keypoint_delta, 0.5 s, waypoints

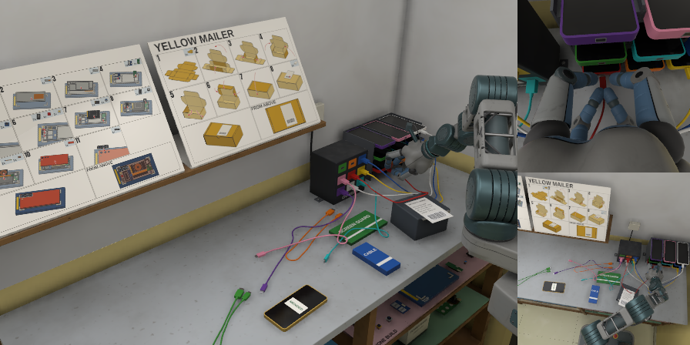R 447 796 1507, -41 69 59, 86 51 0, 17, tips 0 -27 157, 26 0 157, 0 10 155, -10 0 155. Base. Camera 854, -1 47 88, 100 1 0

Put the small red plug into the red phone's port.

R498500503512507500486492500t500500500i500500500m500485491r515500491 B500500500
